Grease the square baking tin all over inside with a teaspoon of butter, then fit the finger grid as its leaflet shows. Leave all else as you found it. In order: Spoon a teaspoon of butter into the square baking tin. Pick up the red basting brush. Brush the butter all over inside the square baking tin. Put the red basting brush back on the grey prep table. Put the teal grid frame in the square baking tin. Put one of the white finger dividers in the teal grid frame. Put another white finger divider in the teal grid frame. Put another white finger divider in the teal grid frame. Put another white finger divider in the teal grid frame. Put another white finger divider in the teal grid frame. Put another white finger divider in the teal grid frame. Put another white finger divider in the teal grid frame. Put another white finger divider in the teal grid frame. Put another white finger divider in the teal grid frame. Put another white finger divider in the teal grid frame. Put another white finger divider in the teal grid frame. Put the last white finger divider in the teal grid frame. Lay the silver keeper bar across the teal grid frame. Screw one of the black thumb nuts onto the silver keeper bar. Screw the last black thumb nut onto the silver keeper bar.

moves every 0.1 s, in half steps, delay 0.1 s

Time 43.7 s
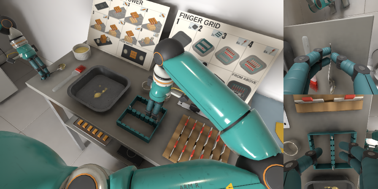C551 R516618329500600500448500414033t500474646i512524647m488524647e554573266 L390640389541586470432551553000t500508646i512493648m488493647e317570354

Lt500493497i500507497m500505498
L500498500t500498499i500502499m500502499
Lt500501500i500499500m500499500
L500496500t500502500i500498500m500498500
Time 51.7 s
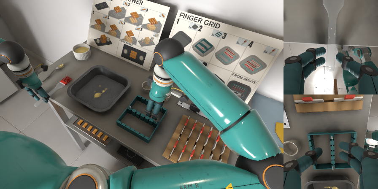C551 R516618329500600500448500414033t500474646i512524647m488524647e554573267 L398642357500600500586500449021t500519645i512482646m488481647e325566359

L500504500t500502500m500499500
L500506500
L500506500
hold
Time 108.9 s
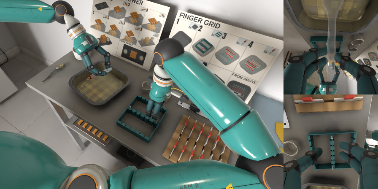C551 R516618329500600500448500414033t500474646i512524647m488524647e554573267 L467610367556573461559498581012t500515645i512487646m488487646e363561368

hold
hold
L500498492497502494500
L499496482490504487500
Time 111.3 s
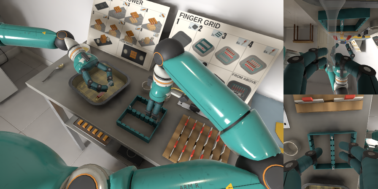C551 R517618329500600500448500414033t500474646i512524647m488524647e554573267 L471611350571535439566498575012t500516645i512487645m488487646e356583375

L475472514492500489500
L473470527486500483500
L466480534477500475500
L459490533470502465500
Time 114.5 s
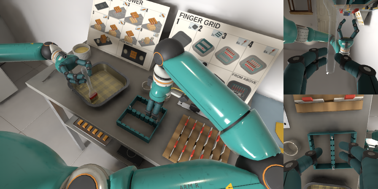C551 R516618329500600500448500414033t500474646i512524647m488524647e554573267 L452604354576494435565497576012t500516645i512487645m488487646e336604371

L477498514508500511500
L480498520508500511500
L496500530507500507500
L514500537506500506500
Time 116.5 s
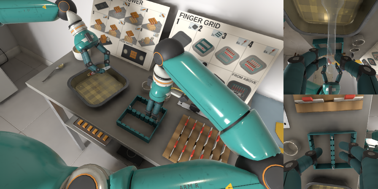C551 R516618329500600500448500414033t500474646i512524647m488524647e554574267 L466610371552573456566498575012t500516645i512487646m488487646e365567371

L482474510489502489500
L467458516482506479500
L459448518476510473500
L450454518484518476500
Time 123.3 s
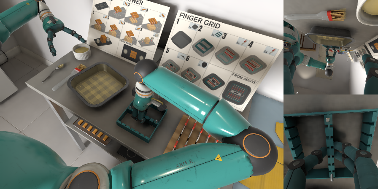C551 R505639335500600500448500415010t500486646i512512647m488513647e554578279 L419615413562549439568506574126t500575646i512427646m488427646e363590376

R500480500t500521489i500484492m500484492
R500458500i500484493m500483493e496482496
R500440500
R496430501t500520490
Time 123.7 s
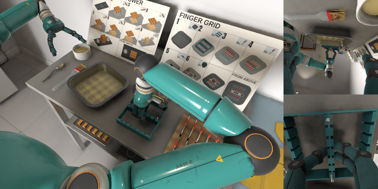C551 R505633335500600500448500415007t500487645i512511646m488512647e553576279 L419615413562549439568506573126t500575646i512427646m488427646e363590376

R480438514500502500500
R462454533500504500500
R441476551500506500500
R428494561500510500500e459488592
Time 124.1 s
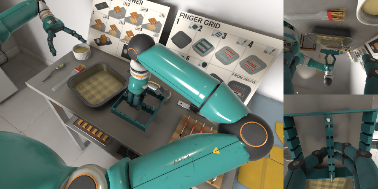C551 R499621340500600500446500416007t500487645i512511646m488512647e551573285 L419615413562549439568506573126t500575646i512427646m488427646e362590376

R422502566500510500500e450490595
R424504565500510500500e445492589
R422504564500510500500e439492583
R422502564500510500500
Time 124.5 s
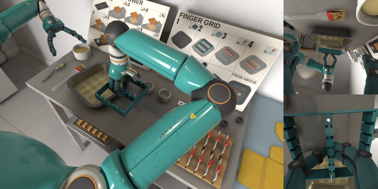C551 R482622355500600500440500420007t500487645i512511646m488512647e540571305 L419615413562549439568506573126t500575646i512427646m488427646e362590376

R422500566501510501500
R424502565501510501500
R426504562503510500500
R432506557501508499500e428498549
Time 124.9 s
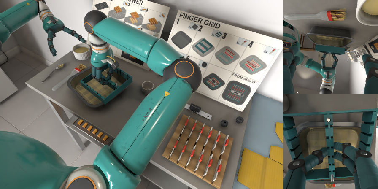C551 R465622369500600499434500425007t500487645i512511646m488512647e525571321 L419615413562549439568506573126t500575646i512427646m488427646e362590376

R453514538500506500500e452502531
R476520518e479508516
R494516506
hold
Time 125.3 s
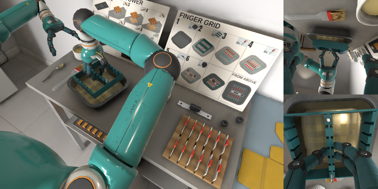C551 R457626376500600499431500428007t500487645i512511646m488512647e514572329 L419615413562549439568506573126t500575646i512427646m488427646e362590376

R500500500501500501500
hold
R500500500
R496512499499502504500
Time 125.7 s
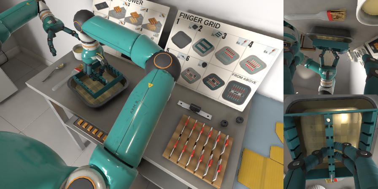C551 R457626376500600500431500428007t500487645i512511646m488512647e514572329 L419615413562549439568506574126t500575646i512427646m488427646e362590376

R494526497497502506500
R497536497499502504500
R500540500
R500536500499500501500
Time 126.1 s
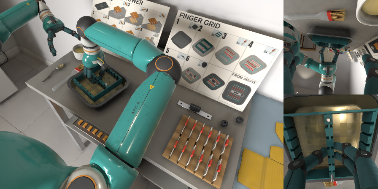C551 R456632376497600499430497429007t500487645i512511646m488512647e515575330 L419615413562549439568506574126t500575646i512427646m488427646e362590376

R500528500
R500520500
R500514500
R500508500
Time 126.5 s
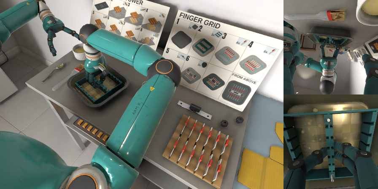C551 R456638376496600498430496429007t500487645i512511646m488512647e516579331 L419615413562549439568506574126t500575646i512427646m488427646e362590376

hold
hold
hold
R500502500t500518492i500486494m500484493
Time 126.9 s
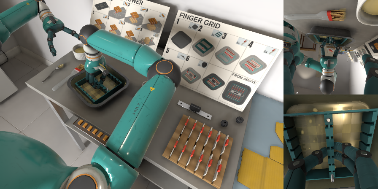C551 R456638376496600499430496429007t500487645i512511646m488512647e516579331 L419615413562549439568506574126t500575646i512427646m488427646e362590376

Rt500508497i500493498m500493497
Rt500499500i500501500m500501500
R500498500t500498500i500502500m500502500
R500480500t500497500i500503500m500503500e497484497
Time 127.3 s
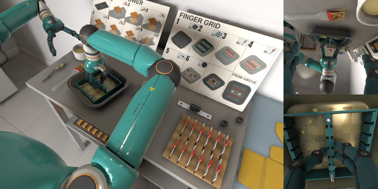C551 R456638376496600498430496429010t500486645i512513647m488513647e516579331 L419615413562549439568506574126t500575646i512427646m488427646e362590376

R501460499t500501500i500500499m500499500e497474494
R507446496501504499500t500501500m500500499e503470489
R520448489500508500500i500501500m500501500e511470483
R552464473500520500500m500501500e544480465
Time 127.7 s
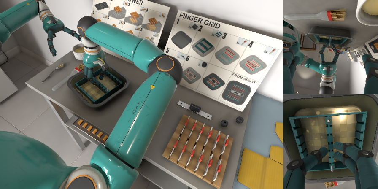C551 R457629375497600499429497430011t500485645i512513646m488513647e516575329 L419615413562549439568506573126t500575646i512427646m488427646e362590376

R583486456499534499500t500499500i500501501e572490445
R606498445499544499500e586498428
R613500441499548499500e586496414
R616500438499548499500e582500404
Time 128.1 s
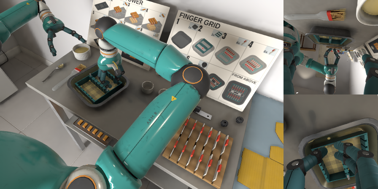C551 R476626365497600500413497452013t500485645i512515647m488514647e530572318 L419615413562549439568506574126t500575646i512427646m488427646e363590376

R616500438499548499500e572498397
R616500438499550499500
R616498438499550499500
R617500439499548499500
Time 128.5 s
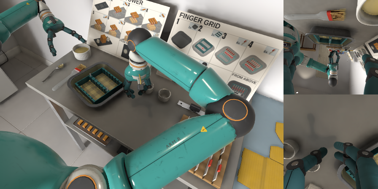C551 R501626351498600501401498487013t500485645i512514647m488514647e546572295 L419615413562549439568506574126t500575646i512427646m488427646e362590376

R617500439499548499500
R616500438497548497500
R615500439497548497500
R608500443499546499500
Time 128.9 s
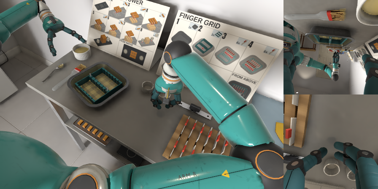C551 R527626338499600500403499524013t500485645i512514647m488514647e554574271 L419615413562549439568506574126t500575646i512427646m488427646e362590376

R598500448499542499500
R572500462499530499500
R545500477500518497500
R521500490500508497500
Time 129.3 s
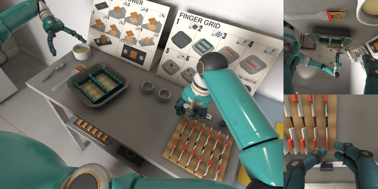C551 R546626328499600500413499549013t500484645i512514647m488514647e555576255 L419615413562549439568506574126t500575646i512427646m488427646e362590376

hold
R500500500
hold
R500502500
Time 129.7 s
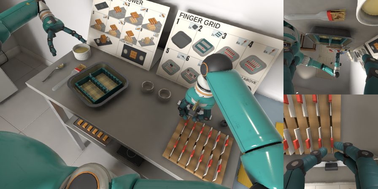C551 R547626327500600500414500551013t500484645i512514647m488514647e555576253 L419615413562549439568506574126t500575646i512427646m488427646e362590376

R494514500500502500500
R489526497
R492532497500502500500
R499530499t500504500i500495500m500495500
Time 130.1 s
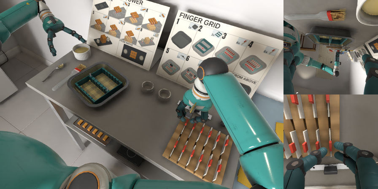C551 R546630326500600500415500552013t500484645i512514647m488514647e555576253 L419615413562549439568506574126t500575646i512427646m488427646e362590376

R500518500t500505500i500494500m500494500
R500506500t500505500
R501500499t500505500i500494500m500494500
Rt500500499i500494500m500494500
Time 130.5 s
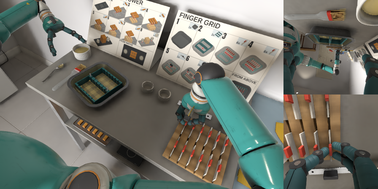C551 R546633326501600500415500552004t500489646i512509647m488510647e555576252 L419615413562549439568506574126t500575646i512427646m488427646e362590376

Rt500504498i500496498m500496498
Rt500508496i500494497m500494497
Rt500513494i500494496m500494496
Rt500512495
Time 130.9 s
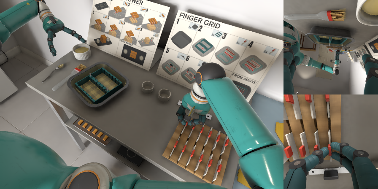C551 R546633326500600500415500552002t500489645i512508647m488508647e555576252 L419615413562549439568506574126t500575646i512427646m488427646e362590376

R500496500i500492496m500493496
R500480500m500492497
R497462503
R477454514
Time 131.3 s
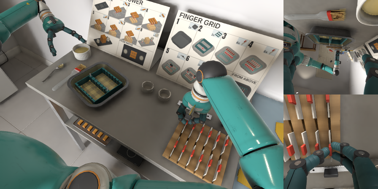C551 R546630326500600500415500553001t500490645i512508647m488508646e555576252 L419615413562549439568506573126t500575646i512427646m488427646e362590376

R452454528
R425460544
R405466558e494480585
R397472566500502500500
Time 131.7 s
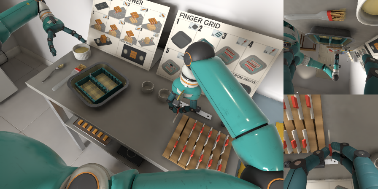C551 R534621334501600500415500553001t500490645i512508647m488508647e555575261 L419615413562549439568506573126t500575646i512427646m488427646e362590376

R394478569503504500500
R395492571503506500500
R397498572504508499500
R395502573504510499500e453480600
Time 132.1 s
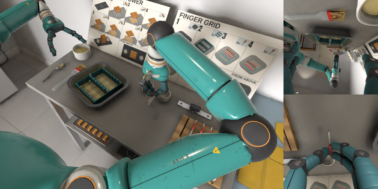C551 R511617349502600501417501556001t500490645i512508647m488508647e550571283 L419615413562549439568506573126t500575646i512427646m488427646e362590376

R395502573506510500500
R397502575506508500500
R398502573507508499500
R397502572506510497500e419490586
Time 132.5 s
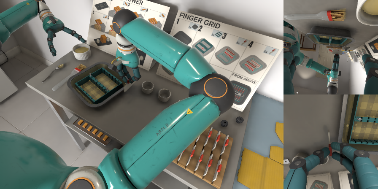C551 R488618366503600505421500561001t500490645i512508646m488508647e538567306 L419615413562549439568506573126t500575646i512427646m488427646e362590376

R395502573506510497500e409486579
R397502575506508500500
R400502572506508500500
R412508562504508499500
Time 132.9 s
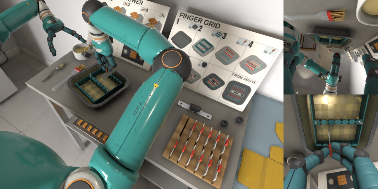C551 R465618382505600508425499567001t500490645i512508647m488508647e518566324 L419615413562549439568506573126t500575646i512427646m488427646e362590376

R431514549504506499500
R463526528
R489532511i500492497m500491496e494512506
R500522503503500500500e501504501
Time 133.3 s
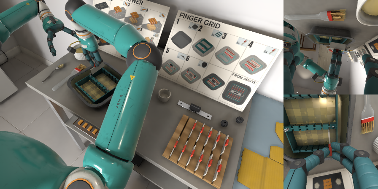C551 R453622391507599509428498569001t500490645i512508647m488508647e502568333 L419615413562549439568506573126t500575646i512427646m488427646e362590376

Re504496496
hold
hold
R503506497500502503500
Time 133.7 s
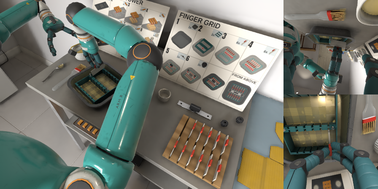C551 R453624391507599511428497569001t500490645i512508647m488508647e503568333 L419615413562549439568506574126t500575646i512427646m488427646e362590376

R501512496501502504500
R501512499503502503500
R500510500
R497508497
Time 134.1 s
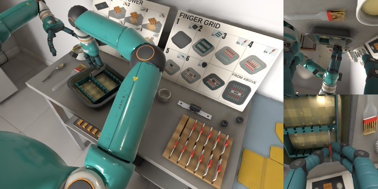C551 R453626391505599512429495570001t500490645i512508647m488508647e505569333 L419615413562549439568506574126t500575646i512427646m488427646e362590376

R496504496
R500502500496500504500
R503504503490500510500
R506508506489500511500
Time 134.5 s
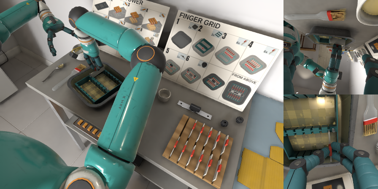C551 R453627391503600510429495570001t500490645i512508647m488508647e505570333 L419615413562549439568506574126t500575646i512427646m488427646e362590376

R506510506489500511500
R504510504
R503510503
R501510501
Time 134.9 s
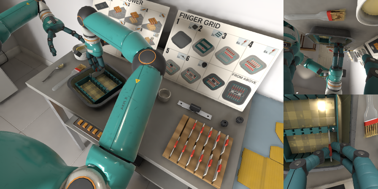C551 R454629391496600503430495571001t500490645i512508647m488508647e506574334 L419615413562549439568506574126t500575646i512427646m488427646e362590376

R500508500
hold
hold
hold
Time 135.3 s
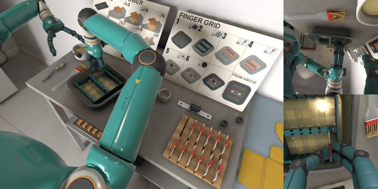C551 R454630391496600503430495571001t500490645i512508647m488508647e506574334 L419615413562549439568506574126t500575646i512427646m488427646e362590376

Rt500505498i500496498m500495498
R500498500t500501500i500499500m500499500
Rt500498500i500502500m500502500
R500496500t500497500i500503500m500503500
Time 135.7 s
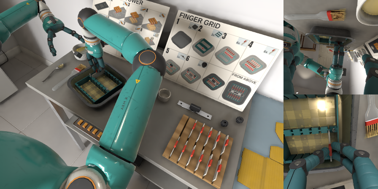C551 R454630391496600503430495571003t500489645i512509647m488509647e506574334 L419615413562549439568506574126t500575646i512427646m488427646e362590376

Rt500496500i500504500m500504500
R500494500i500504500m500504500
R500480500i500504500m500504500
R506464497m500502500
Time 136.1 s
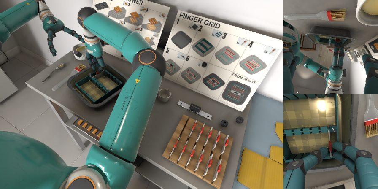C551 R454629391496600503430495571010t500485645i512513647m488513647e506574334 L419615413562549439568506574126t500575646i512427646m488427646e362590376

R527466482500498500500
R552478465499496499500
R579490446499494499500e579486452
R595498434499492499500e595490436
